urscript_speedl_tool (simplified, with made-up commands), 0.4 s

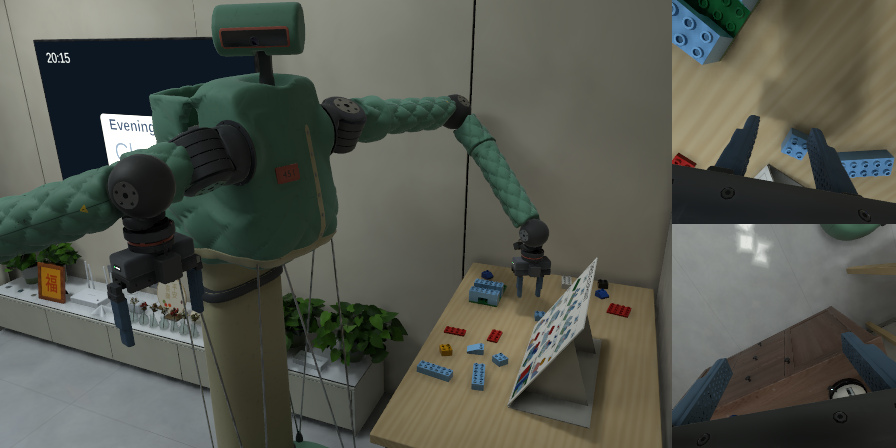R -273 431 760, 0 100 0, 65 0 76, 110. L 589 897 1677, 0 100 0, 100 0 0, 48. Base. Camera 970, -1 35 94, 100 4 0

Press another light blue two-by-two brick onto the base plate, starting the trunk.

right: speedl(in_tool([0.000, -0.002, 0.001, 0.00, 0.00, 0.00]), a=5)
right: rq_move(0)
left: speedl(in_tool([-0.086, 0.064, 0.043, 0.00, 0.01, 0.48]), a=5)
left: rq_move(143)
set_base([0.000, 0.000, 0.000])
